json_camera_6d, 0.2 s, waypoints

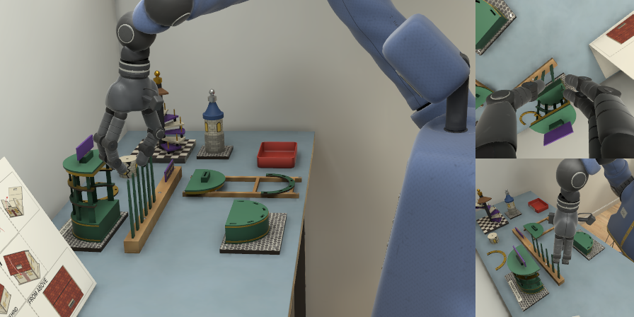R -219 1 1603, -10 93 36, -75 17 -64, 35, tips 0 -30 177, 15 28 178, -15 28 178. Base. Camera 1543, -4 -94 -34
{"arm": {"position": [-0.219, 0.001, 1.603], "rotation": [0.650, 0.334, -0.683, -0.754, 0.167, -0.636], "gripper": 0.035, "thumb": [0.000, -0.030, 0.177], "index": [0.015, 0.028, 0.178], "middle": [-0.015, 0.028, 0.178]}, "base": [0.000, 0.000, 0.000]}

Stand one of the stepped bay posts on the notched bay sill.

{"arm": {"position": [-0.218, 0.035, 1.614], "rotation": [0.649, 0.331, -0.685, -0.754, 0.159, -0.638], "gripper": 0.021, "thumb": [0.000, -0.022, 0.175], "index": [0.015, 0.022, 0.177], "middle": [-0.015, 0.022, 0.177]}, "base": [0.000, 0.000, 0.000]}
